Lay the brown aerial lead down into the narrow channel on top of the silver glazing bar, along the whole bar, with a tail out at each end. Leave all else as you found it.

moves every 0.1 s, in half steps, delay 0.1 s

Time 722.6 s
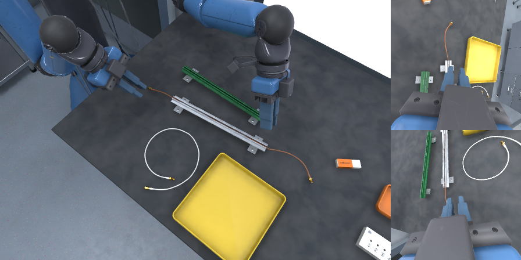C564 R466655355560579492460522411015e391669393 L547649326509584447439463430015e498629418

hold
hold
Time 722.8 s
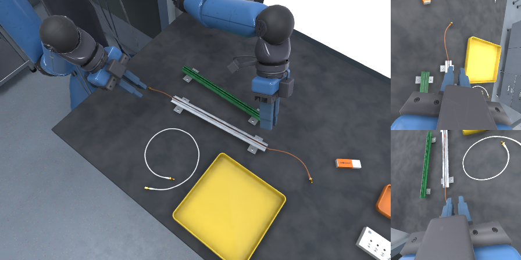C564 R466655355560579492460522411015e391669393 L547649326509584447439463430015e498629418

hold
hold
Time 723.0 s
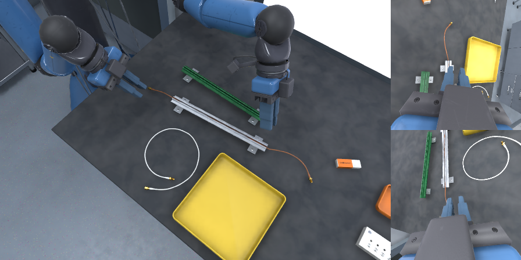C564 R466655355560579492460522411015e391669393 L547649326509584447439463430015e498629418

hold
hold
